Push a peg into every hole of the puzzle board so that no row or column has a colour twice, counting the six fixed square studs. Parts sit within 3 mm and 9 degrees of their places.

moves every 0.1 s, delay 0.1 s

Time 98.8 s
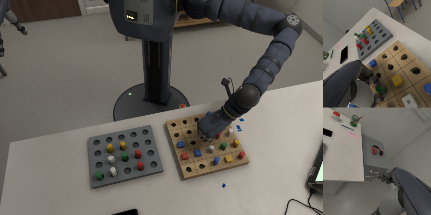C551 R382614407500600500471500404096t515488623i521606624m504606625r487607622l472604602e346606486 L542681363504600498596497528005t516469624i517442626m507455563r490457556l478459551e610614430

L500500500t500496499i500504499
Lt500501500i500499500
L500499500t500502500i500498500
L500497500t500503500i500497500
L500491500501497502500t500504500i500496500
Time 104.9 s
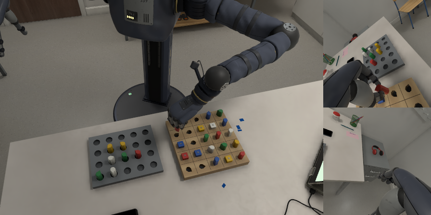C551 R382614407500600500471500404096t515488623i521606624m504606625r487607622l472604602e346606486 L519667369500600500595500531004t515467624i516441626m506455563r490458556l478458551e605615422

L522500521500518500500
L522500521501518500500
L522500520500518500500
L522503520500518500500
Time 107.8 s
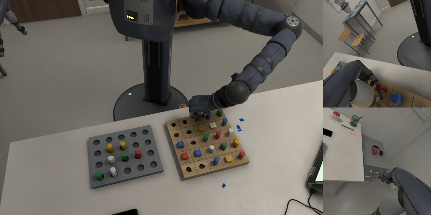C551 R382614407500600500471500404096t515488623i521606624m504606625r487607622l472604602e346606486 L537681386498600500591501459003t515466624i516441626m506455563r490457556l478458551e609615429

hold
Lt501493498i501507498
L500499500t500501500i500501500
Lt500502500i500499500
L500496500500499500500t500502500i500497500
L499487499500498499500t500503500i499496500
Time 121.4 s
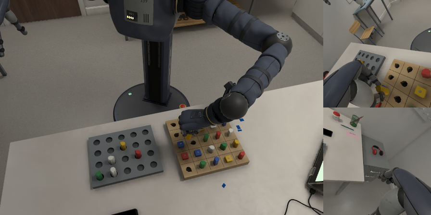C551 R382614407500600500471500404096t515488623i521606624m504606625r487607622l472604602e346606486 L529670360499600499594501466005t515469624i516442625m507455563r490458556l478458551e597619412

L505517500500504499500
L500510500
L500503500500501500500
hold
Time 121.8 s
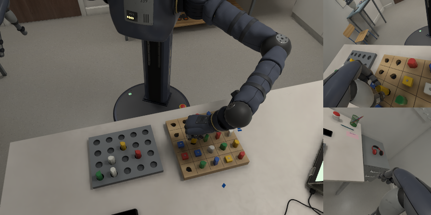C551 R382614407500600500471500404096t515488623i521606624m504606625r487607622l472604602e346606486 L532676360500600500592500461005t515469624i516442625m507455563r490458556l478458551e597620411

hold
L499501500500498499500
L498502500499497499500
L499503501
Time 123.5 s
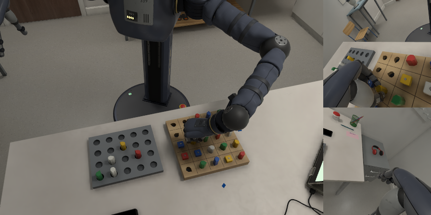C551 R382614407500600500471500404096t515488623i521606624m504606625r487607622l472604602e346606486 L531681360500600499593499463005t515469624i516442625m507455563r490458556l478458551e596622412

hold
Lt501489497i501510497r500499500
L500500500t500496499i500503499
Lt500501500i500499500r500501500
L500497500t500502500i500498500r500501500
L499488500501497500500t500503500i500497500
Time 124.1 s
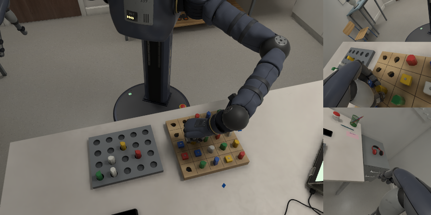C551 R382614407500600500471500404096t515488623i521606624m504606625r487607622l472604602e346606486 L531681360500600499593499463007t515470624i516440625m507455563r490458556l478458551e596622411

L496479499501494500500t500504500i499496500
L484479496501489500500t500507500i499491500m500502504r500500503l500501503e499492497
L470484492500485500500t500505500m500501504r500501503e493493491
L459491489500484500500i500494500m500501507r500501507l501502506
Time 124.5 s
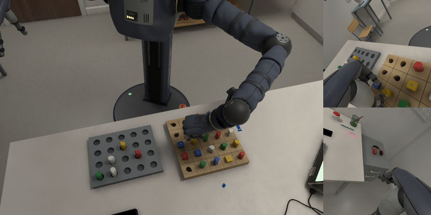C551 R382614407500600500471500404096t515488623i521606624m504606625r487607622l472604602e346606486 L528674359500600500596500472014t515474624i515435625m507455563r490458557l478459551e597620411

L453497488500483500500m500500504l501501503
L451499487500483500500
L451500487499484501500m499500502r500500502l500500502
L452501487499483501500r500500502
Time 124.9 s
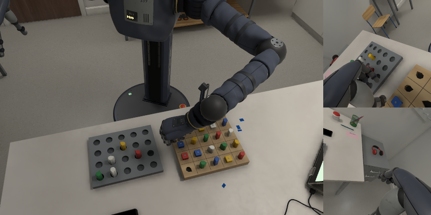C551 R382614407500600500471500404096t515488623i521606624m504606625r487607622l472604602e346606486 L506672353501600501600499500019t515477624i515429625m507456569r491459563l479460556e586621402

L453502488499483500500m500500502
L457505489499483500500m500500502r500500502l500500502e474499483
L464509491499484500500m500500502
L477512493499488500500m500500502
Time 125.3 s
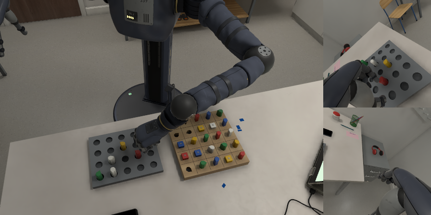C551 R382614407500600500471500404096t515488623i521606624m504606625r487607622l472604602e346606486 L487673348500600500597499525019t515477624i515429625m506457572r491459566l478461559e575621394

L488514496500492500500m500500502
L496510499500495501500
hold
L501500500499500500500
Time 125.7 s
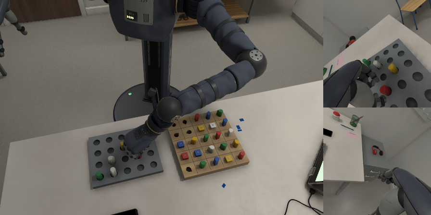C551 R382614407500600500471500404096t515488623i521606624m504606625r487607622l472604602e346606486 L482678346500600500594500535019t515477624i515429625m506457574r491459566l478461559e573623393

hold
L500500500t500496500i500504500
L500505500i500505500
L500509500t500496500i500505500
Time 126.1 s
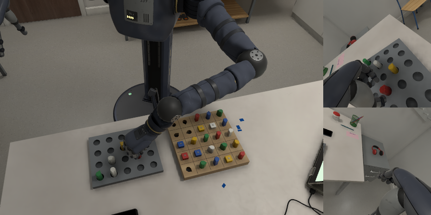C551 R382614407500600500471500404096t515488623i521606624m504606625r487607622l472604602e346606486 L482678346500600500594500535016t515475624i515431626m506457574r491459566l478461559e573623394

L499510499t500496500i500506500
L499509499i500506500
L500506500t500496500i500506500
Lt500496500i501506500
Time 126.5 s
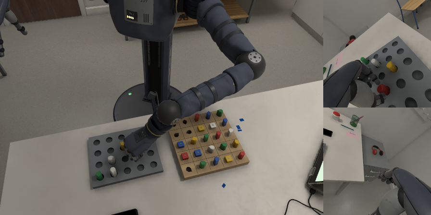C551 R382614407500600500471500404096t515488623i521606624m504606625r487607622l472604602e346606486 L481682346500600500594500535009t515471624i515438626m506457574r491459566l478461559e572625394

Lt500496500i501506500
Lt500499500i500504499
Lt501493498i501508497m500500498r500500498l501500499
L500498500500499499500t501487496i502512495m500500497r500500497l501500497
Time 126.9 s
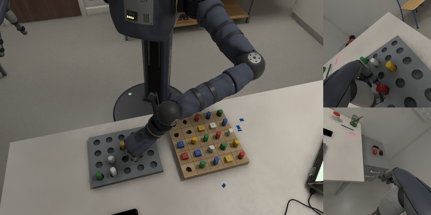C551 R382614407500600500471500404096t515488623i521606624m504606625r487607622l472604602e346606486 L481682346500600500594500535006t515470625i516441626m506457574r491459566l478461559e572625394

L500489500500496500500t501485495i502513495m500500497
L501478501500493500500t501484495i502514495m500500497r499500497l500500497
L508471505500489500500m500500497r499500497
L516468509500485500500t502485496m500500497l500500498
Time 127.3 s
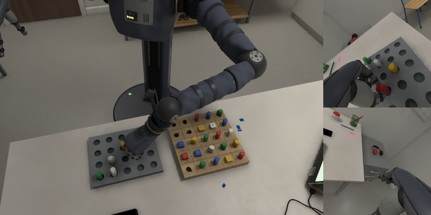C551 R382614407500600500471500404096t515488623i521606624m504606625r487607622l472604602e346606486 L482676346500600500591500542004t515469624i516442625m506456570r490460562l479460556e575621394

L528476515500483500500m500500497r500500497l501499498e529483515
L538485519500483500500
L543493522500483500500m500500497r500499497l500499498
L544499523500482500500
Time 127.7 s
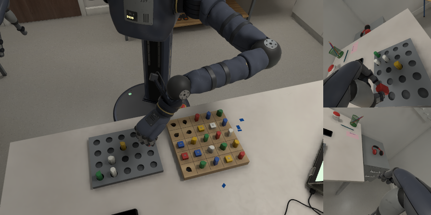C551 R382614407500600500471500404096t515488623i521606624m504606625r487607622l472604602e346606486 L495667353500600499577500564004t515468624i516442625m506456567r490460559l479460554e589616404

L544501523501482500500m500500497r500499498l500500498
L544500523501483500500
L544501523501483499500
L542504522500483499500m500499498r500499499l500499499
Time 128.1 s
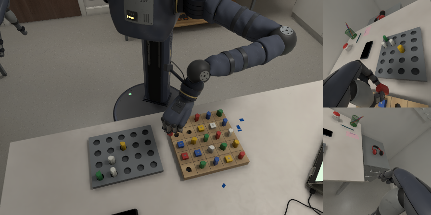C551 R382614407500600500471500404096t515488623i521606624m504606625r487607622l472604602e346606486 L515667364500600499557500582004t515468624i516442625m507456564r490459557l479459552e604613419

L534510518500483500500
L525517513501483500500
L513519507501487500500
L504516502500492499500
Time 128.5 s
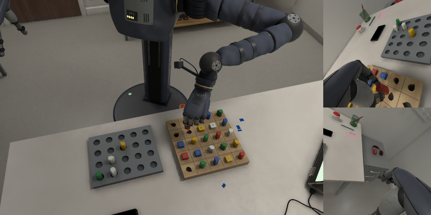C551 R382614407500600500471500404096t515488623i521606624m504606625r487607622l472604602e346606486 L528672371500600500535500594005t515468624i516442625m507455562r490458556l478458551e609612429

L501510500500496499500
L500503500
hold
hold
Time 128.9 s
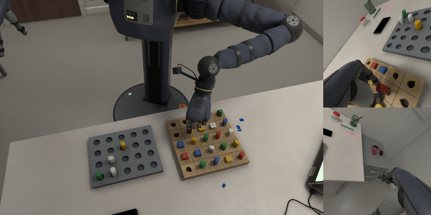C551 R382614407500600500471500404096t515488623i521606624m504606625r487607622l472604602e346606486 L529676371501600500530500595005t515468624i516442625m507455562r490458556l478458551e609613428

L500502500499499500500
L500504500499499501500
L500505500499499501500
L500505500
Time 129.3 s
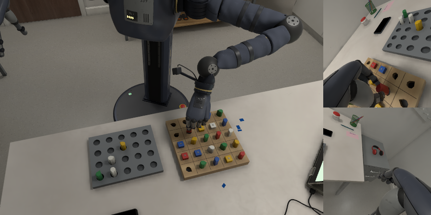C551 R382614407500600500471500404096t515488623i521606624m504606625r487607622l472604602e346606486 L529677371500600499529501596005t515468624i516442625m507455562r490458556l478458551e609613428

L500505501
L500505500
hold
hold
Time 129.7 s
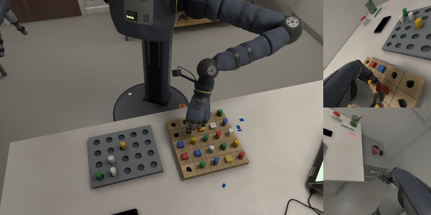C551 R382614407500600500471500404096t515488623i521606624m504606625r487607622l472604602e346606486 L529679371500600498528502596005t515468624i516442625m507455562r490458556l478458551e609614427

hold
L500503500
L500506500
L500506500
L500505500
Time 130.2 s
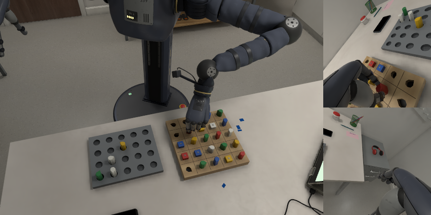C551 R382614407500600500471500404096t515488623i521606624m504606625r487607622l472604602e346606486 L529680371500600498528502596005t515468624i516442625m507455562r490458556l478458551e608614427

hold
hold
hold
Lt502489497i502511497r500499499
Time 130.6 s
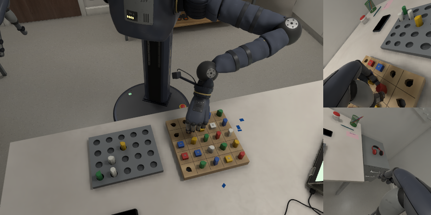C551 R382614407500600500471500404096t515488623i521606624m504606625r487607622l472604602e346606486 L529681371500600498528502596005t515468624i516442625m507455562r490458556l478458551e608615427

L500499501t501496499i501504499r500499500
Lt500501500i500499500r500501500
L500496500t500502500i500498500r500501500
L498487499501501500500t500503500i499497500
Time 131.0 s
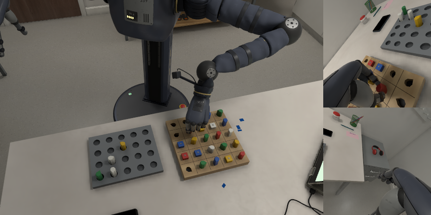C551 R382614407500600500471500404096t515488623i521606624m504606625r487607622l472604602e346606486 L529681371500600498528502596007t515470624i516440626m507455562r490458556l478458551e608615427

L495478497502503500500t500504500i499496500
L484478490501505499500t500508500i499490499m500501505r500502503l500501504
L471484482500506499500t500505500m500501504r500501506l500501503e483503471
L461492476500507500500t500503500m500501508r500501505l501502505e474504462
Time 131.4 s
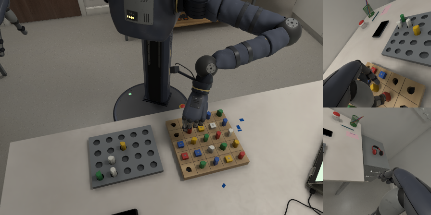C551 R382614407500600500471500404096t515488623i521606624m504606625r487607622l472604602e346606486 L522672367500600500535500594018t515477624i515431625m507456566r490460559l478459553e605614421

L456497473500507500500i500498500l500500503e469506460
L455500473500507500500m500500506r500500502l500500503e464508461
L455500473500507500500m500500502r500500502l500500502e463509465
L455499473500508500500m500500502e463507469
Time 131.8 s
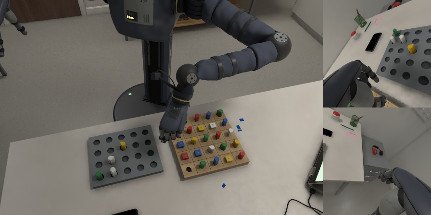C551 R382614407500600500471500404096t515488623i521606624m504606625r487607622l472604602e346606486 L502672355501600500545499589019t515477624i515429625m507457572r490460563l478460557e589617404

L455500473500508500500m500500502r500500502l500500501e459506471
L455500472499507501500r500500502l500500501e458504474
L455500473499507501500e458501477
L455500473499507501500r500500501l501501501e457502480
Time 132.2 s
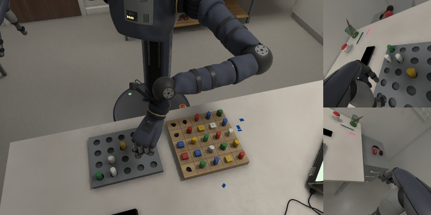C551 R382614407500600500471500404096t515488623i521606624m504606625r487607622l472604602e346606486 L483672343500600501555499584019t515477624i515429625m507457574r490460565l478460558e571619392

L456501473499507500500l501501501
L460505476499507500500
L466508479499506501500
L478513486499505501500
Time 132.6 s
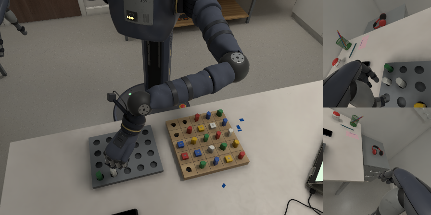C551 R382614407500600500471500404096t515488623i521606624m504606625r487607622l472604602e346606486 L465674332501600501563499578019t515477624i515429625m507457574r490460566l479461559e553621386

L489514492499504501500
L497510497
L500503499
hold
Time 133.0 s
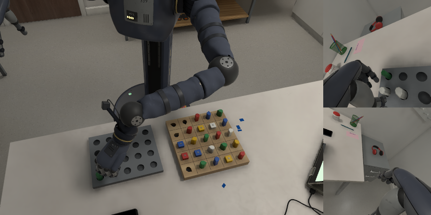C551 R382614407500600500471500404096t515488623i521606624m504606625r487607622l472604602e346606486 L462678330500600500566500575019t515477624i515429625m507457574r490460566l479461559e549623386

hold
L501505500t500495500i500504500
L501510499500499499500
L501511499t500495500i500504500
L500509500500500500500t500495500i500504500
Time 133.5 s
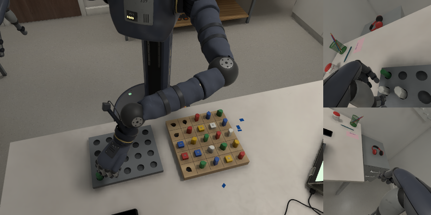C551 R382614407500600500471500404096t515488623i521606624m504606625r487607622l472604602e346606486 L462680330500600500565500576015t515474624i515431625m507457574r490460566l479461559e549624386

Lt500496500i500504500
L500501500t500496500i500505500
L500500500t500496500i501505500
Lt500496500i501505500
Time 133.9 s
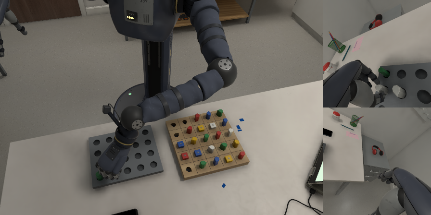C551 R382614407500600500471500404096t515488623i521606624m504606625r487607622l472604602e346606486 L462682330500600500565500576006t515468624i515437625m507457574r490460566l479461559e548625386

Lt499500500i500501500
L500498500t500495498i500505498m500500499
L500488500t501489496i501510496m500500497r500500497l500500498
L502476502500499500500t502485495i502513495e504486498
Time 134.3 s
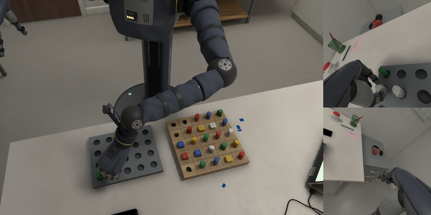C551 R382614407500600500471500404096t515488623i521606624m504606625r487607622l472604602e346606486 L462681330500600500565500576004t515467624i515439625m507457574r490460566l479461559e549625386

L509469507500498500500m500500497r500500497l501500497e513482499
L517469515i502512496m500500497r500500497
L528478524501498500500m500500497l501499497
L537487530m500500497r500500497
